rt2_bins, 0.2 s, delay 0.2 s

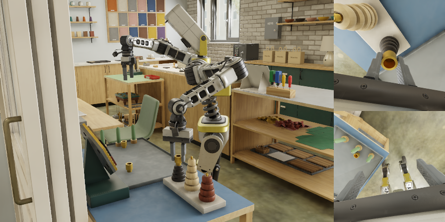R 465 -24 1183, 0 0 -100, 0 -100 0, 110. L 76 591 939, 0 0 -100, 98 -18 0, 30. Base. Camera -126 1788 1417, 19 -95 -23, -98 -19 -3

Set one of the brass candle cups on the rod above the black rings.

0 128 128 128 128 128 128 0 128 128 128 128 128 93 201 128 128 128
